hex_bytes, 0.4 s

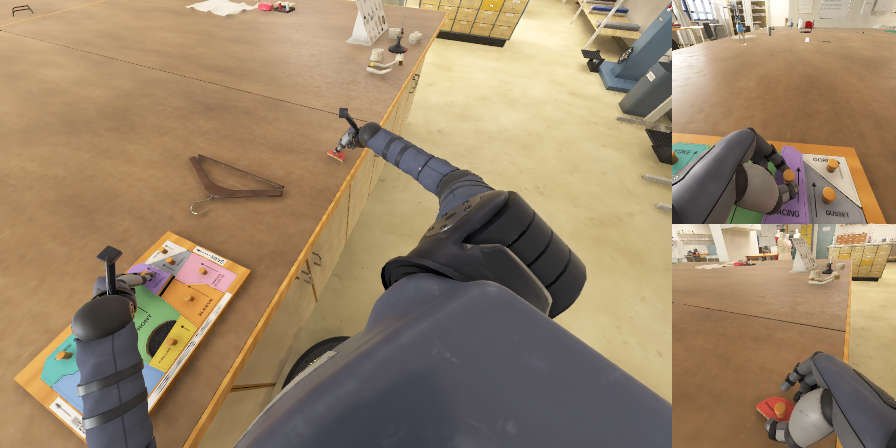R 10 546 742, -60 78 19, 31 0 95, 23, tips 15 20 124, 15 73 126, 7 43 74, -10 40 66, -22 39 60. L -485 543 214, 2 80 59, 100 0 -3, 2, tips 17 -35 125, 16 -60 125, 6 -44 67, -10 -42 59, -22 -41 53. Base. Camera 594, 0 82 57, 100 0 0

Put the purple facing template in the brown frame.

800800800800800800C208008008008008008008008008008008008008008008008017F28438118007EAFFF800800800800800800800800800800800800800800800800800800
